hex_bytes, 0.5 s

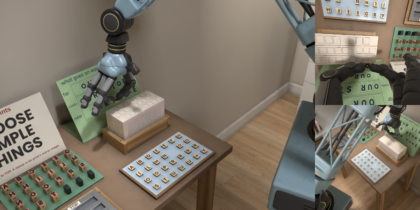R -158 661 1022, -10 99 -11, -71 -15 -69, 9, tips 0 -18 158, 30 106 171, 0 15 161, -30 106 171. Camera 1608, -1 56 83, 100 2 0

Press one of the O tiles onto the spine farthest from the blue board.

7F6801813800800800FFF800800800800800800800800800800800800
